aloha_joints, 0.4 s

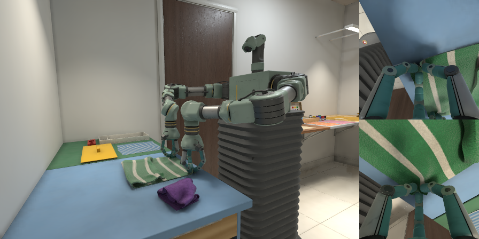R joints 92 27 -112 98 -115 82 -58, 498 -120 814, 1 0 -100, 27 -96 0, 7, tips 0 -13 142, 9 5 141, -9 5 141. L joints 77 25 -89 97 -136 106 54, 495 93 814, 0 0 -100, 96 27 0, 8, tips 0 14 143, 10 -5 141, -9 -5 141. Torso joints 325. Base. Camera 855 727 1104, -43 -89 -11, -90 44 -2
[1.342, 0.444, -1.546, 1.689, -2.375, 1.843, 0.939, 0.06, 0.000, 0.014, 0.143, 0.010, -0.005, 0.141, -0.009, -0.005, 0.141, 1.613, 0.463, -1.953, 1.708, -2.001, 1.425, -1.005, 0.05, 0.000, -0.013, 0.142, 0.009, 0.005, 0.141, -0.009, 0.005, 0.141, 0.325, 0.000, 0.000, 0.000]

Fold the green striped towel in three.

[1.337, 0.434, -1.548, 1.678, -2.376, 1.839, 0.940, 0.00, 0.000, -0.001, 0.135, -0.008, 0.004, 0.130, 0.007, 0.005, 0.130, 1.607, 0.454, -1.953, 1.700, -2.002, 1.423, -1.003, 0.00, 0.000, 0.001, 0.136, -0.007, -0.004, 0.130, 0.007, -0.004, 0.130, 0.325, 0.000, 0.000, 0.000]
